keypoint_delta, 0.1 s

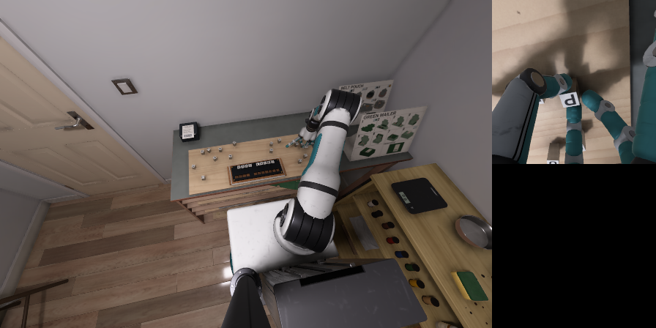R 385 888 668, 0 100 0, 54 0 -84, 19, tips 0 -17 147, 109 -35 133, 10 14 148, -11 15 147, -113 -37 129. Base. Head -10 60. Camera 1748, 0 87 50, 100 0 0

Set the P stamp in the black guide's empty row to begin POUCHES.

R499501500510500484490500516t500503499i503499496m498497499r503496500l500500500 E499500
